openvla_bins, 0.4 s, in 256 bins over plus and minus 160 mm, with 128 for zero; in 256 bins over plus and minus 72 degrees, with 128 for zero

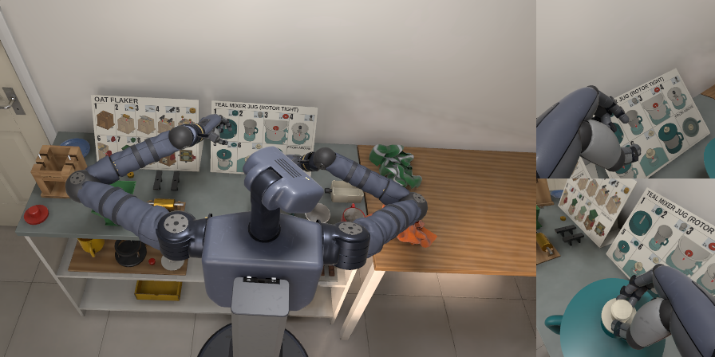R 43 3 1595, -39 71 58, -49 -70 53, 22, tips 16 27 124, 24 64 126, 6 63 122, -10 43 56, -22 42 51. L -141 -149 1545, 44 36 82, -25 93 -28, 20, tips 15 -22 124, 15 -72 125, 6 -43 74, -10 -40 66, -21 -39 60. Base. Camera 1460, 5 -63 -78

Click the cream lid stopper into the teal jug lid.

128 126 125 128 128 128 19 128 128 128 128 128 128 128 128 128 128 128 128 128 128 128 128 128 128 128 128 128 54 128 128 128 128 128 128 128 128 128 128 128 128 128 128 128 128 128 128
